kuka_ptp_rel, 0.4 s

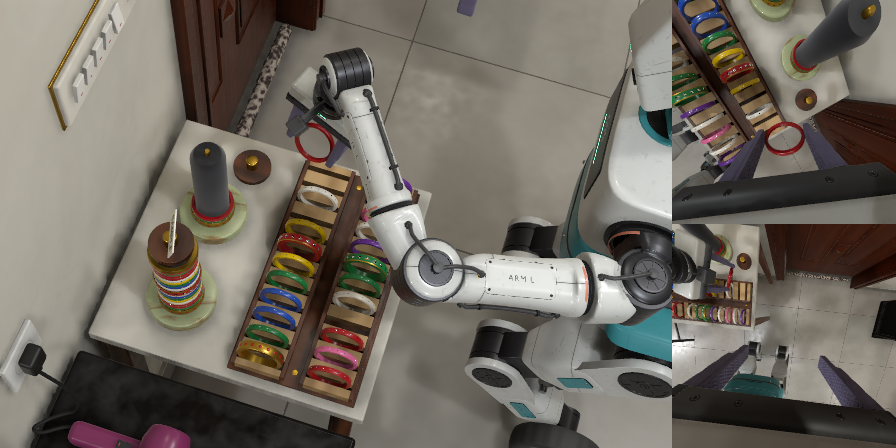R joints 150 12 -116 59 145 -113 45, 408 -108 397, 0 0 -100, 0 -100 0, 128. L joints 99 24 -77 73 88 -97 -56, 580 119 149, 19 -9 -98, 94 -27 20, 70. Torso joints 216. Base. Camera 337 941 1531, 10 -45 -89, -94 -33 6

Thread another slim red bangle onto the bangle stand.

R: PTP_REL {A1 -0.03, A2 -0.08, A3 0.00, A4 -0.12, A5 0.00, A6 -0.04, A7 -0.02}
L: PTP_REL {A1 8.17, A2 -3.45, A3 -5.63, A4 -0.88, A5 -12.14, A6 -2.26, A7 -17.13}
L: GRIP(61.0)
